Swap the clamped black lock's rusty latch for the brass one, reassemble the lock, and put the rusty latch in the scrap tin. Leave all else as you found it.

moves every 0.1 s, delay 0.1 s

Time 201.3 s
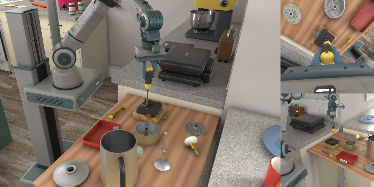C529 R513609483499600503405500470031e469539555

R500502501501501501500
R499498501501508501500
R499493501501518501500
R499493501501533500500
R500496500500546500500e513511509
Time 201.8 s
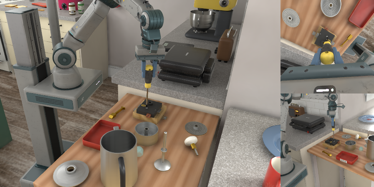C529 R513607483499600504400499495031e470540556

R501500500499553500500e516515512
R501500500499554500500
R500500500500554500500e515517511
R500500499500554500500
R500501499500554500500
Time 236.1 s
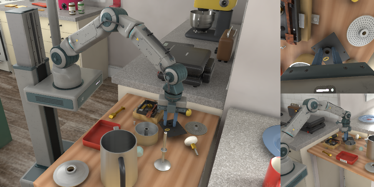C529 R537654459499600500599501484027e478559511

R500507500
R500504501
hold
R500500501500500500500
hold
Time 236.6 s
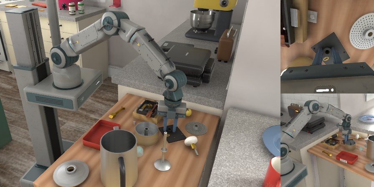C529 R537658458499600500599501484027e479562510

hold
R500501500500500500513
hold
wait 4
R500496500
R500492500
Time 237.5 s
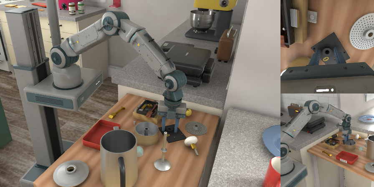C529 R537659458499600500599501484040e479562510

R500486500
R499482501
R498476503500501500500
R496471507500502500500
R492471515500504500500
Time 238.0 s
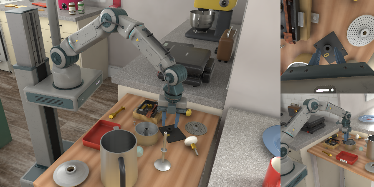C529 R537651459499600500599501484040e477558511

R486475524500506500500
R481484533500509500500
R477493539500511500500
R476499541500511500500
R478501539500511500500
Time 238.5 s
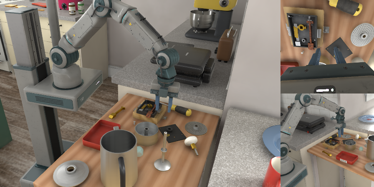C529 R529641472500600500596500472040e469544522

R483502529500509501500
R489502518500506501500e495493514
R495501508501503500500
R499500503
hold
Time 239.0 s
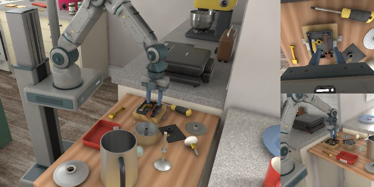C529 R521642485500600500591500458040e463537531

hold
R500502500500500501472
R499504500
R500507500
R500509500
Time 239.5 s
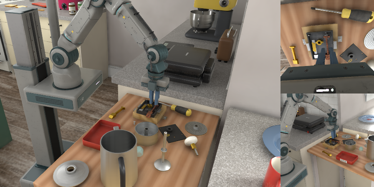C529 R521643485499600500591501458012e464538530

R500511500
R500512500
R499512500
R499512500
R500509500
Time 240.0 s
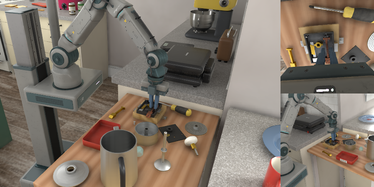C529 R521648485499600500591501459012e466539529

R500506500
R500503500
R500501500
hold
hold
R500500500500500500488
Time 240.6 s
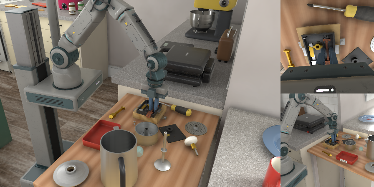C529 R521651485499600500591501459012e467540529

hold
hold
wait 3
R500498500
R500495500
R500489500
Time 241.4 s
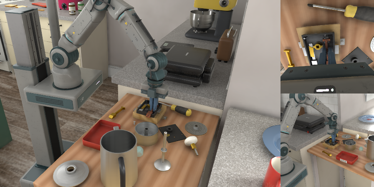C529 R521650485499600500591501459005e467540529

R500485500
R498482499
R495481496
R485484490500499500500
R474488483
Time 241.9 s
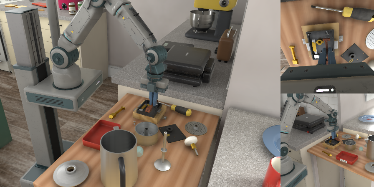C529 R520643484499600500591501459005e463537530

R463494475500499500500
R458497471
R455499469500499500500e484493490
R454500469
R454500469500499501500
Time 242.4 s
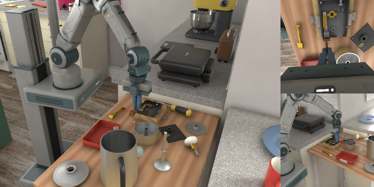C529 R500641470499600501592501460005e454533525

R454500469500498501500
R454500469
R455501470499499500500
R460507474
R467513478500499500500
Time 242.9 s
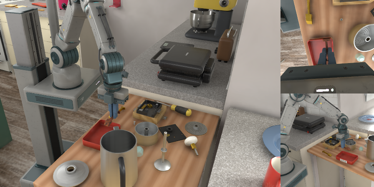C529 R477641454499600500593501462005e446531518

R478516485
R488515492
R496509498
hold
hold
